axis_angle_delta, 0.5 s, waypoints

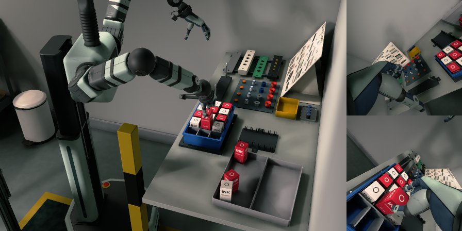R 525 -67 143, 2 2 -100, 27 96 3, 22, tips 13 15 104, 12 62 105, 6 37 53, -9 36 47. L 469 227 345, 0 0 -100, -100 0 0, 81, tips 13 10 103, 18 -89 104, 3 -89 105, -11 -90 102. Base. Camera 543 -1395 1076, -10 81 -58, 99 10 -3

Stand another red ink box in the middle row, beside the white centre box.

right position: 0.0 -0.3 -4.7; rotation: 0.99 -0.12 0.03 2.1; gripper: 0.7; thumb: 0.1 1.4 -0.3; index: 0.2 -1.3 -0.3; middle: 0.0 0.0 0.1; ring: 0.0 0.0 0.0
left position: 0.1 0.0 0.0
base: 0.0 0.0 0.0
